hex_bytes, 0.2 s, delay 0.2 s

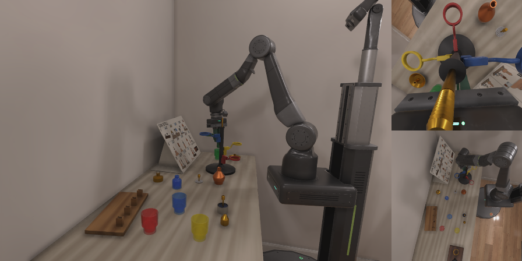R 130 279 1252, 8 99 -12, -85 0 -53, 12. Base. Camera 450, 0 18 98, 100 -2 0

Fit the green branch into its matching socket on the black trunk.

800800800800800800BA7800800800
